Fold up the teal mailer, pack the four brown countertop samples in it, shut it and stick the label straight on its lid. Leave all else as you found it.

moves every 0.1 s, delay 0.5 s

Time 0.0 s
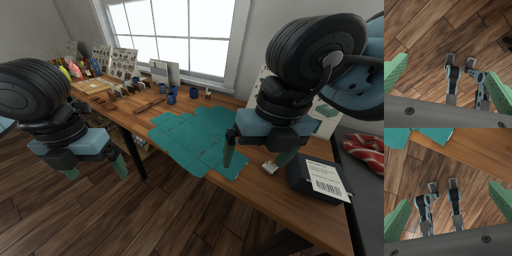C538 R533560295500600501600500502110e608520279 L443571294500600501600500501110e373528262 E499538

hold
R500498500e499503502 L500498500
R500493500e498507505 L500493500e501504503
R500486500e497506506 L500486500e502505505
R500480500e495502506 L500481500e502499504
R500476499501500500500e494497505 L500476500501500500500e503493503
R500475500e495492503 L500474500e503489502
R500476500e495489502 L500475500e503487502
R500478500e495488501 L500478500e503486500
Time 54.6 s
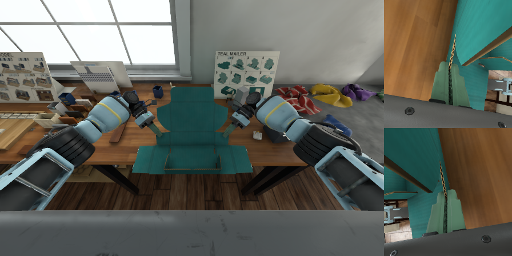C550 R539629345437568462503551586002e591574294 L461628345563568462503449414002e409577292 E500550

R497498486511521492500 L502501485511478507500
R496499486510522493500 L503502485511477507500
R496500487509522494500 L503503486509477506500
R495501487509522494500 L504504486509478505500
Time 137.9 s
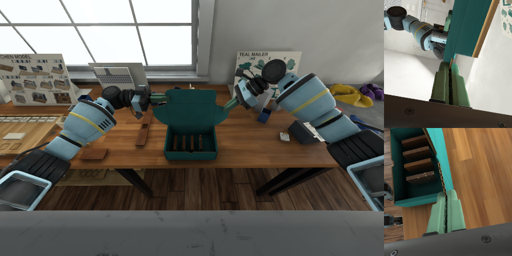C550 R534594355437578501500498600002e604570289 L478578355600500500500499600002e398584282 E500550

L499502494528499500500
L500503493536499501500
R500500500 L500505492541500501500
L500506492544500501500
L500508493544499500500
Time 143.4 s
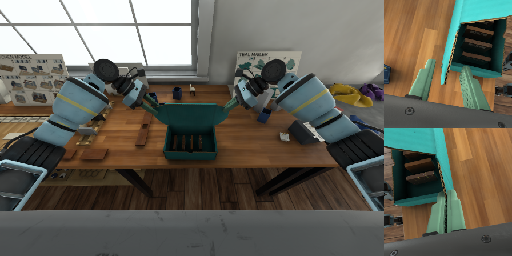C550 R533594355437578501499498600002e604570289 L462595355563578502501502400022e398576287 E500550

R500499498500505500500 L500500498500494500500
R500499495500512500500 L501500495500488499500
R499500491501520500500e521503484 L501500492501481499500
R498500489502525501500 L502500489501475499500
R497501488502527501500 L504501488502472499500
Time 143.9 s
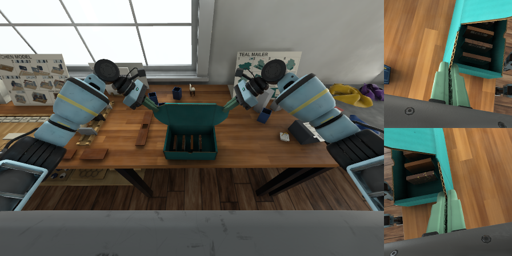C550 R533594355437578501499498600002e604570289 L462595355563578502501502400002e398576287 E500550

R496501488502529501500 L504501488502471499500
R494502488502529501500 L505502488503471499500
R494503488503529501500 L506503488503471499500
R493503488503529502500 L508504489504471498500
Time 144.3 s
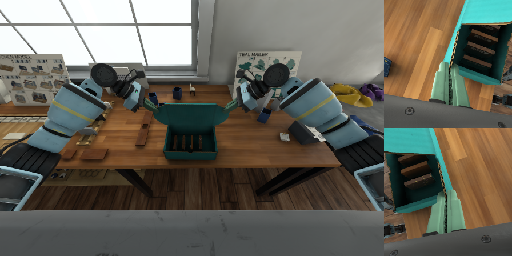C550 R533594352439577520527496596002e612572282 L463595352560577521528503404002e391581279 E500550

R492503489504529503500 L508504490504471498500
R491504490505529503500 L509505490505472497500
R490505491506528504500 L509506490506472496500
R490505491506527505500 L510506491506473496500
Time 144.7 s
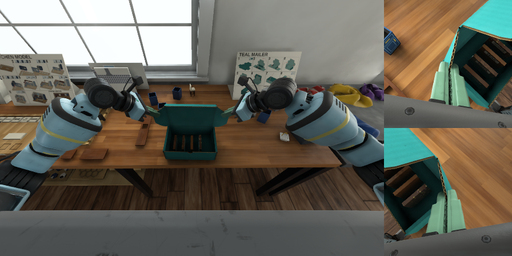C550 R531595347450574545562494578002e617575276 L464595347549574546563506423002e387586272 E500550

R490505492506526506500 L510506492506474495500
R490506493507524506500 L510507492507477495500
R491507492508521506500e470520501 L509508492509479495500
R494510489512513505500e485517494 L506511490513486496500
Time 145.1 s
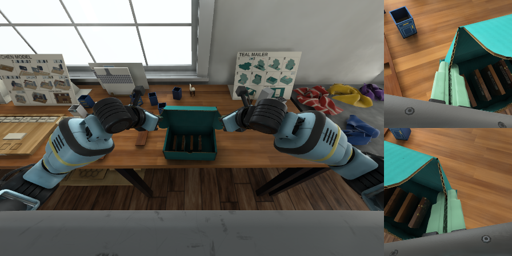C550 R528596342473567569590492542002e609585277 L468596342526567569591507459002e395596270 E500550

R496513487516506503500e499516485 L503514488517494498500
R498516486518502502500e506516480 L502516486519498500500
R499517486519500501500e508514478 L501518487520500501500
R499520487520499500500e508513478 L501520489521500502500e486507475
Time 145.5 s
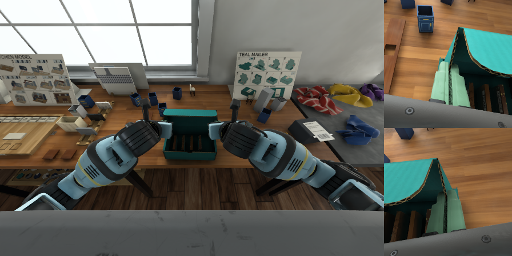C550 R524598339498556583600499504002e595595278 L472598339502557582600500498002e409605268 E500550

R499520489520499500500e505512481 L500521490521500502500e490506478
R499521491520499500500e501511484 L500521492520500502500e495506482
R499520492518499500500e498510487 L500520493518500502500e499505487
R499517494515499500500e496507491 L501517496515500502500
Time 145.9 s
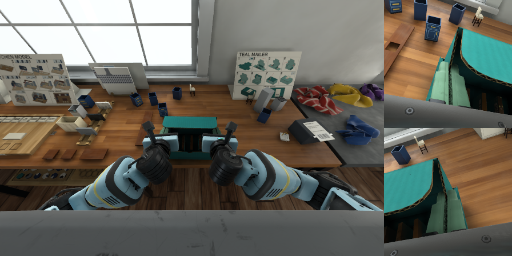C550 R523603333504532595600504494002e596602270 L473603333495533594600494507002e405611257 E500550

R499515495512499500518e495506495 L501514498512500501518
R499509497506499500500 L501508499506500501500
hold
hold
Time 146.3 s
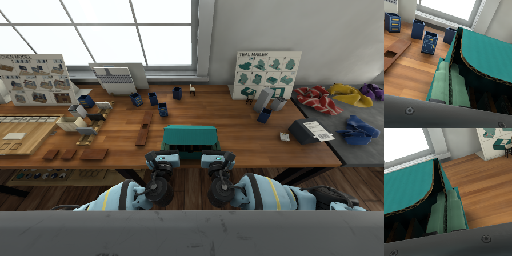C550 R523611329504500600600506496002e597607263 L473611329495501600600493505002e402614249 E500550

hold
hold
hold
R499501479499500500500 L501501479498500500500
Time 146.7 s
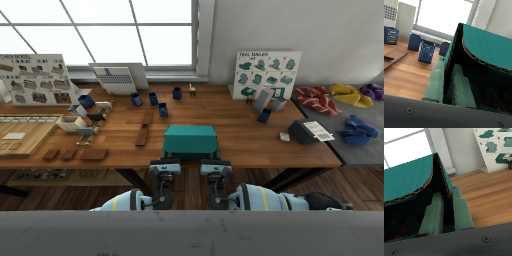C550 R523615327503486599600507498020e596608262 L473616328495485599600493504020e403615247 E500550

R501501461496500499500 L499502460496500500480
R515497466492499496500e520497485 L484500466494500501500
R531492484488499494500e536482492 L467496484491501502500e463482489
R539491502485498491500e545470497 L458495501488503503500e453470496
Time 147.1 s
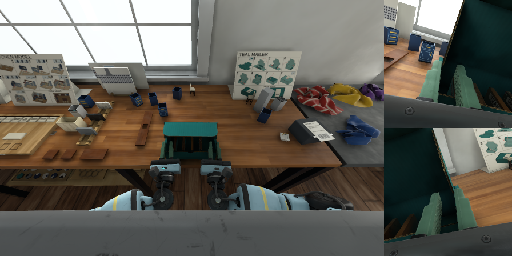C550 R523615327503486599600506498020e596608262 L473616328495486599600494504020e403615247 E500550

R539489513483496489500e546462501 L456495512487504503500e452463500
R531488521481494486500e538459508 L460495519483507501500
R521488526480493484500e526460515 L468496522479511500500
R511490527481493484500e515465519 L480498522478512498500
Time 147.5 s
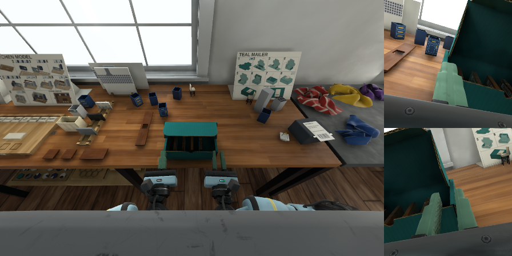C550 R530614315502498600600501498020e605606256 L466616315496496600600495503000e394612240 E500550

R506491525482492484500e508469521 L489500521478513497500
R505492517483492485500e505472519 L494501519479513496500
R506492508484493487500 L495500517481512496500
R505492503485493488500 L495499516482511497500
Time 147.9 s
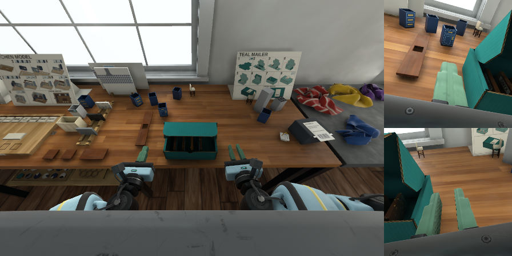C550 R543609323496526597598481509020e621589259 L449614322508521597600498492000e373593241 E500550

R504492501486493488500 L497500515483510497500e495471516
R502492500486493489500 L498501514483509496500
R501492500486493490540 L499501514483508496500
R497490502487492491540 L502502515483508495500
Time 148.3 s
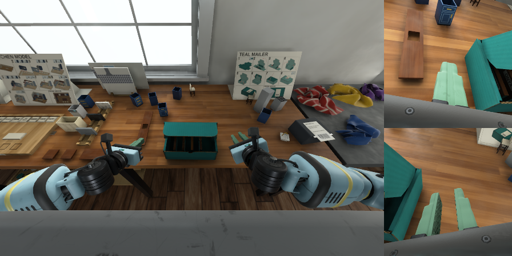C550 R546605331494550586589464527020e624577267 L446613331527548583596488475000e364576246 E500550

R494488503487490491540 L504502516483508495500
R492487503486489492540 L506503517482508495500e513499525
R488483502484487492500 L510503521479509494500e522507532
R484480500482484492500 L513504523476509493500
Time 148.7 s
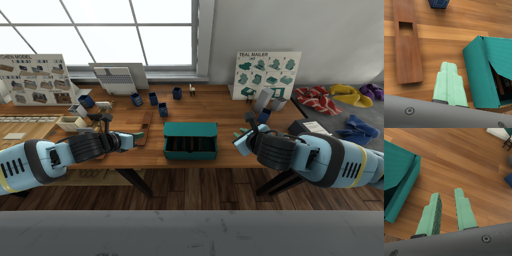C550 R547601331495568573578457545020e624568272 L445614337541565564591476467000e363565253 E500550

R483479500482484493500 L514504523477508493500
R484481499483485493500 L515504521478507493500
R486482498486487494500 L514503519481505494500
R488485498488489495500 L513502517485504495500
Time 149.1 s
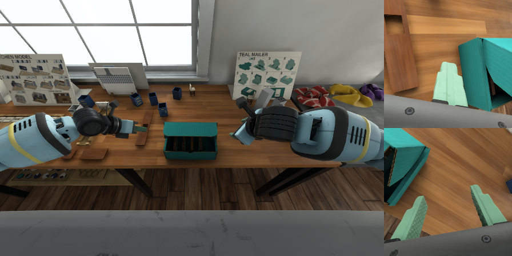C550 R543595332494583556563459567074e619560281 L447615346553576538584459465000e370565265 E500550

R490487499489490496500 L512503515486504496500
R489487500489490496500 L514504515487504496500
R483487501486488495500e472482517 L525509513490503497500
R476487502483487495500e464474519 L535513511492502498500
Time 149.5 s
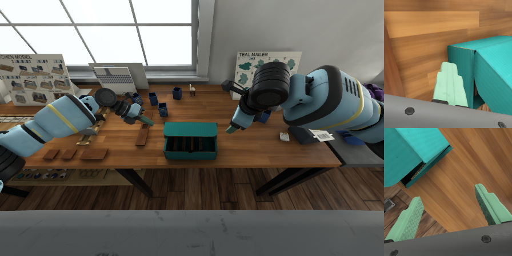C550 R535585332494595530539475589074e610553290 L454617357564576503574438474000e386568282 E500550

R466493504483488497500e458473518 L541517507
R458501507484491499500e450484517 L544518504
R454507508484493500500e443497515 L543521499
R453510508484493501500e440497511 L542522496
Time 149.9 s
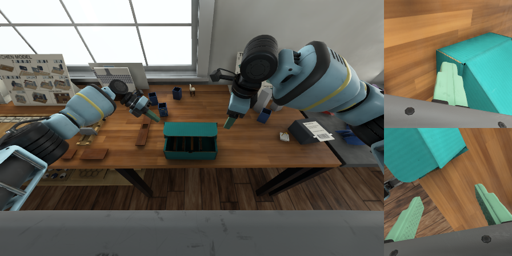C550 R528580332497600509521492597074e600546296 L464619362569571485569430482000e407568294 E500550

R459509509486494501500e442496506 L528515496
R465507509489495501500e445500502 L511506498
R469506507491496501500e448503498 L500500501500500500500
R480504503494498501500
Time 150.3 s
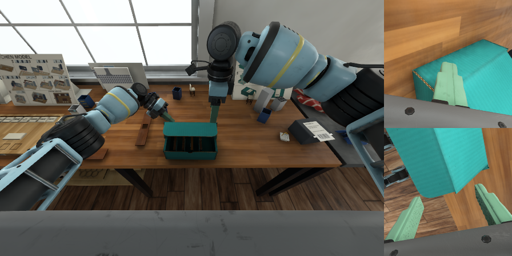C550 R512580334500599486508514599074e578539304 L481626363569571483568429483000e426570299 E500550

L500500500
R502501501500500500500
hold
hold
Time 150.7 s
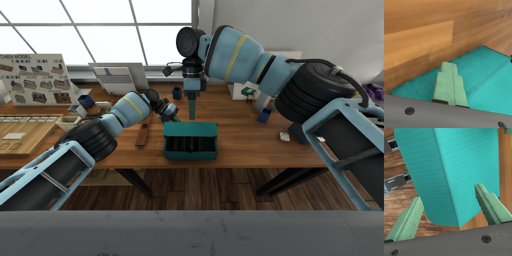C550 R496583337500594467500533594074e553539304 L488630362569571483569429483000e432572299 E500550

hold
hold
R500508497 L501501498
R499517494500501500500 L502502496500501500500
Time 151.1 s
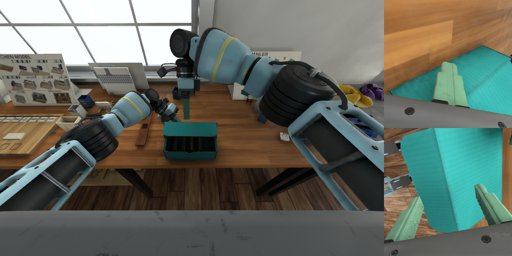C550 R494583337500594465499535594074e550539304 L488630362569571483569429483000e432572299 E500550

R499520493 L501502495
R499519494 L500500495
R499520493500501500500 L500500496
R499519494502501500490 L500501498
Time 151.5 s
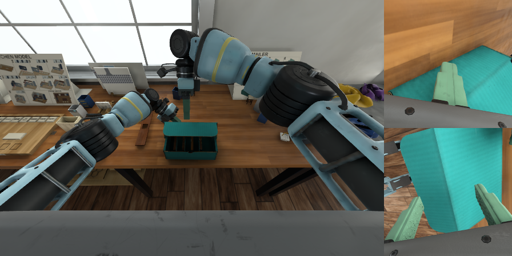C550 R494586337500594465499535594074e550540304 L488630362569571483569429483000e431572299 E500550

R500515495508500500500
R500512496514500500500
R501511496517500500500e522496501
R501510496517500500491e520494500
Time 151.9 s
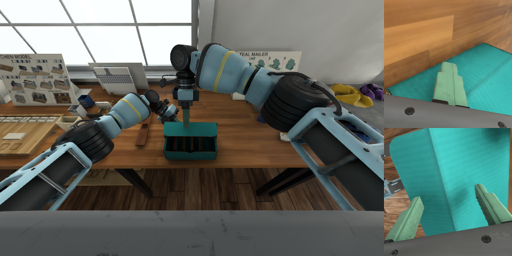C550 R494594334500594465500535594074e554546304 L488630360569571483569429482000e428574298 E500550

R500510497517500500500
R500511498517500499497
R500510498517500499500
R500510499517500500495
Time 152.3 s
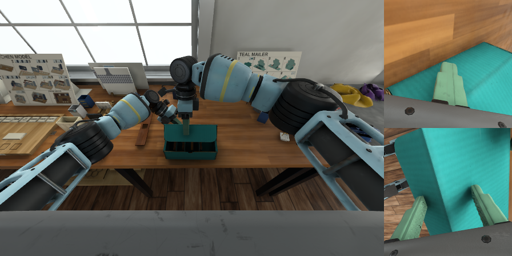C550 R494599332500598482501518598064e562547305 L488631360569571483569429482000e428574298 E500550

R500510498517500500500
R501510498517500500497
R501511500518500500500
R501512500518500499500e498499501 L500500500
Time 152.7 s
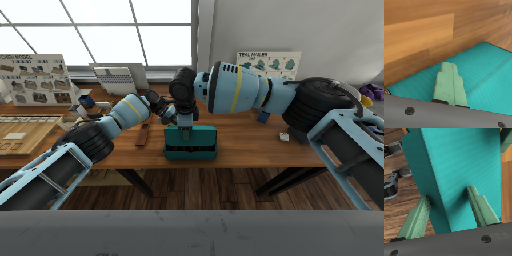C550 R494604331500600509501491600053e568546305 L489631360569571483568429482000e428574298 E500550

R500513499517500499500
R500513498515500499508
R500512498507500500500
R500513497498500500516
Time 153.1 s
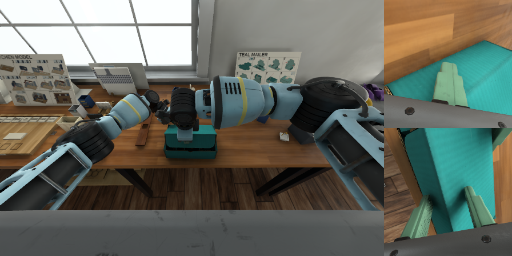C550 R494608330500594535501465594046e570546305 L488631360569571483568429482000e428574298 E500550

R500511498490500500500
R500507498488500500508
R501509496498500499500
R500511493507500499500
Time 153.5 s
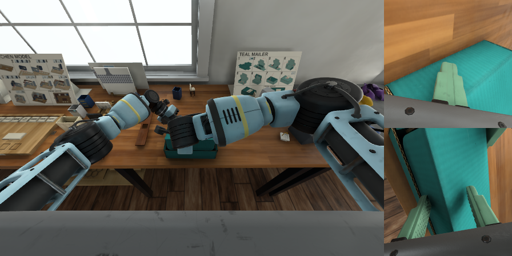C550 R494613328500586552501448586055e568547305 L488630360569571483568429482000e427574298 E500550

R500508489500500500500
R500504487488500500500
R500506488483500500500e503501499
R500509490482500500500
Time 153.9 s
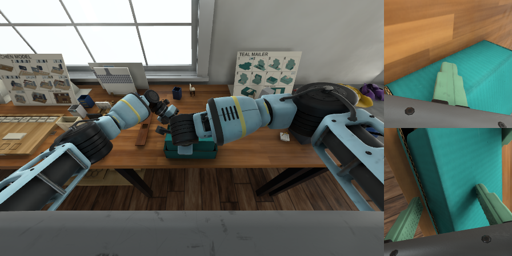C550 R494617326500589546500454589077e569549304 L488630360569571483568429482000e427574297 E500550

R500513493484500500500
R500515495488500500500
R500510498493500500500
hold
